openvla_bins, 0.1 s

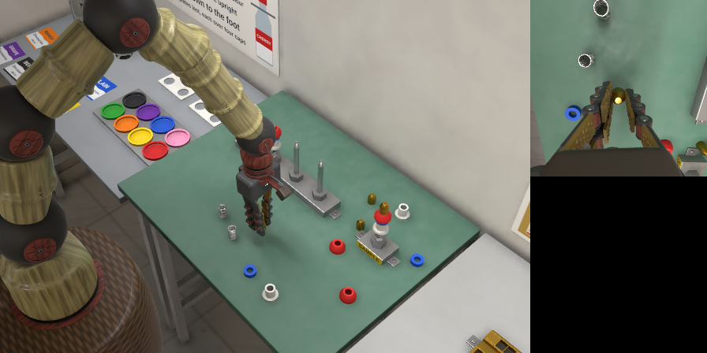R -8 106 1475, 4 69 73, 70 -54 47, 19. Base. Camera 1203, -3 -69 -73

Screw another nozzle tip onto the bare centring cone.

130 109 130 127 111 110 0 128 128 128
